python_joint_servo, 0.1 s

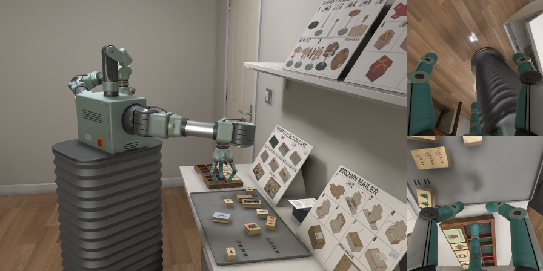R joints 86 62 -97 123 -129 98 102, 399 -301 897, 2 -1 -100, -34 94 -2, 47, tips 0 -32 146, 27 16 146, -27 16 146. L joints 111 73 -78 133 -115 138 -27, 303 330 1114, 0 -1 -100, 76 -65 0, 142, tips 0 82 147, 71 -41 147, -71 -41 147. Torso joints 373. Base. Camera -797 -1339 1507, 69 68 -25, 70 -71 2
right.servo_j([1.495, 1.089, -1.697, 2.155, -2.255, 1.714, 1.781])
right.gripper.move(0.047)
right.move_thumb(0.000, -0.032, 0.146)
right.move_index(0.027, 0.016, 0.146)
right.move_middle(-0.027, 0.016, 0.146)
left.servo_j([1.932, 1.268, -1.358, 2.319, -2.013, 2.410, -0.480])
left.gripper.move(0.142)
left.move_thumb(0.000, 0.082, 0.147)
left.move_index(0.071, -0.041, 0.147)
left.move_middle(-0.071, -0.041, 0.147)
torso.move(0.373)
base.move(0.000, 0.000, 0.000)

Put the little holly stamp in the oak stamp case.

right.servo_j([1.502, 1.327, -1.729, 2.240, -2.245, 1.682, 1.546])
left.servo_j([1.932, 1.267, -1.359, 2.319, -2.014, 2.411, -0.480])
